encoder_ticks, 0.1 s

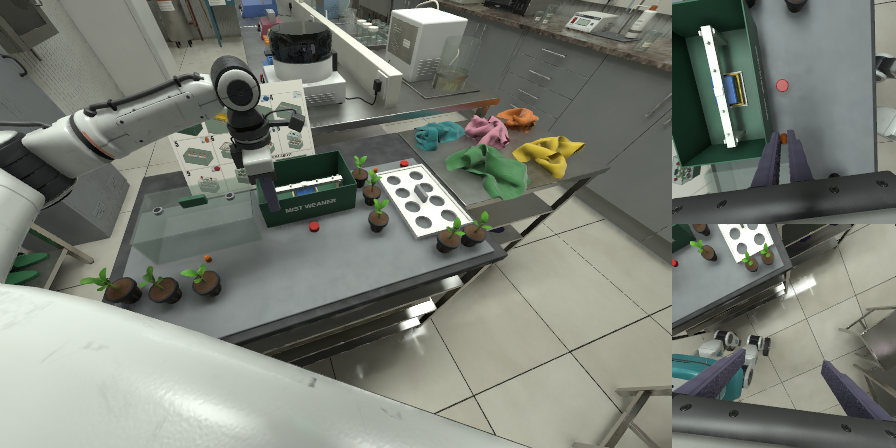R joints 16 134 17 108 -36 103 -155, 272 -346 434, 0 0 -100, 0 -100 0, 128. L joints 76 53 -70 103 83 -100 -8, 462 269 138, 1 0 -100, -83 -56 -1, 12. Torso joints 367. Base. Head 16 52. Camera 142 21 529, 60 17 -78, 28 -96 0
2232,3576,2238,3282,1634,3222,290,128,2907,2648,1250,3219,2992,915,1955,12,367,0,0,2048,2231,2634

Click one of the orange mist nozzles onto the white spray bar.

2231,3577,2239,3280,1634,3222,289,128,2953,2617,1237,3093,2996,902,1865,0,366,0,0,2048,2229,2633
